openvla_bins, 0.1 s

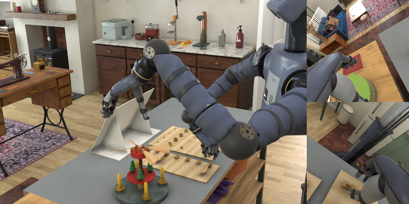R 272 261 1762, 4 94 34, 85 15 -50, 16, tips 15 25 125, 15 69 125, 6 43 74, -10 40 66, -21 39 59. L -77 36 1091, 3 94 35, 94 10 -34, 96, tips 15 12 123, 21 -106 124, 4 -106 125, -13 -107 122, -28 -104 102. Base. Camera 930, -3 -94 -35

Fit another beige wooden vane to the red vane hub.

128 129 128 128 128 128 32 128 130 128 128 126 128 128 128 128 128 128 128 128 128 128 128 128 128 128 128 128 255 128 128 128 128 128 128 128 128 128 128 128 128 128 128 128 128 128 128
